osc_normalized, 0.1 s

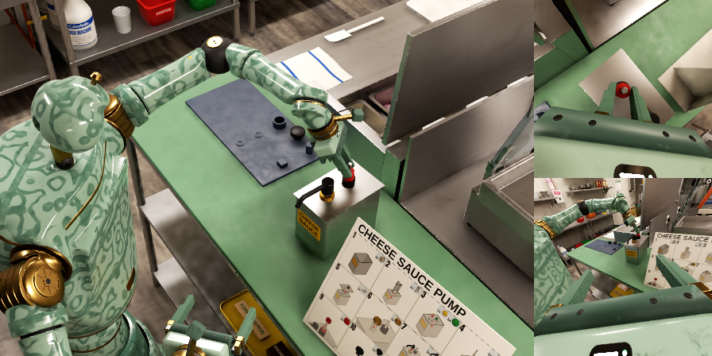R 436 -249 351, 17 97 -19, 98 -16 11, 110. L 637 280 217, 48 -5 -87, -10 -100 0, 25. Base. Camera 641 -960 1450, -11 69 -72, 99 15 -1

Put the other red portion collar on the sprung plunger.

[0.000, 0.000, 0.000, 0.000, 0.000, 0.000, -1.00, 0.000, 0.000, 0.000, 0.000, 0.000, 0.000, 0.31, 0.000, 0.000, 0.000]
